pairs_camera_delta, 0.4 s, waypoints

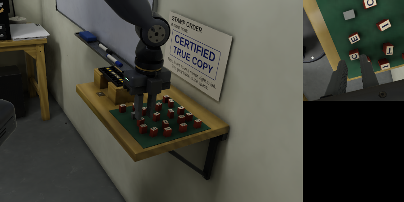R -19 32 820, -10 88 47, 86 -17 49, 23. Base. Camera 1304, 9 -88 -47

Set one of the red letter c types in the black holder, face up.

position x=-1 y=+32 z=+16 rotation rx=+0.1 ry=-0.9 rz=-0.7 | base forward=+0 left=+0 turn_left=+0.0
